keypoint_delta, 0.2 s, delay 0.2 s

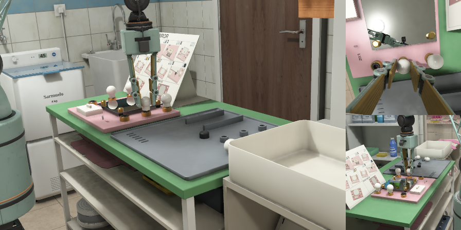R -119 349 1454, 0 100 -1, 96 0 27, 37. Base. Camera 430, -2 27 96, 100 7 0

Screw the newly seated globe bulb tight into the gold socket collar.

R498501500512501537492500468 B500500500
